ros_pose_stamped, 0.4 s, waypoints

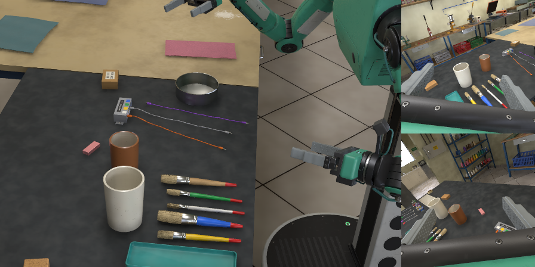R 597 -195 1187, 77 62 -14, 59 -78 -23, 110. L 393 546 1210, 79 -60 -10, -59 -70 -41, 110. Camera 777 1639 2038, -11 -81 -58, -99 11 5
right_pose: {position: {x: 0.5966, y: -0.1951, z: 1.1866}, orientation: {x: -0.738, y: -0.167, z: -0.587, w: 0.289}}
right_gripper: {position: 0.1100}
left_pose: {position: {x: 0.3925, y: 0.5458, z: 1.2101}, orientation: {x: 0.638, y: -0.380, z: 0.666, w: 0.077}}
left_gripper: {position: 0.1100}

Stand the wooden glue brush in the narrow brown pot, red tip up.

right_pose: {position: {x: 0.5962, y: -0.1955, z: 1.2146}, orientation: {x: -0.738, y: -0.167, z: -0.587, w: 0.289}}
left_pose: {position: {x: 0.3926, y: 0.5458, z: 1.2383}, orientation: {x: 0.637, y: -0.380, z: 0.666, w: 0.077}}
